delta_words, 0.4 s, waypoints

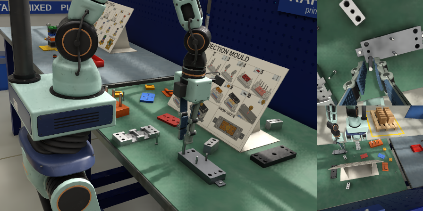R 115 463 900, 0 100 0, 54 0 -84, 19. Base. Camera 548, 3 39 92, 100 -8 0

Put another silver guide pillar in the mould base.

R left 6 up 47 away 17 cw 1 B500500500
